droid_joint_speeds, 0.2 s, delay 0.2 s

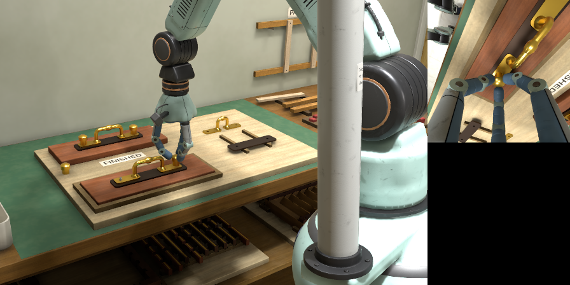R joints -1 32 109 0 32 9, 454 8 75, -1 0 -100, 99 -15 -1, 17, tips 0 -16 146, 14 8 146, -14 8 146. Torso joints 286. Base. Camera -360 732 575, 63 -66 -40, -72 -70 2

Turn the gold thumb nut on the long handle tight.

[-0.03, 0.00, -0.01, -0.10, 0.02, 2.16, 0.99, 0.000, 0.000, 0.000, 0.000, 0.000, 0.000, 0.000, 0.000, 0.000, 0.000, 0.000, 0.000, 0.00]
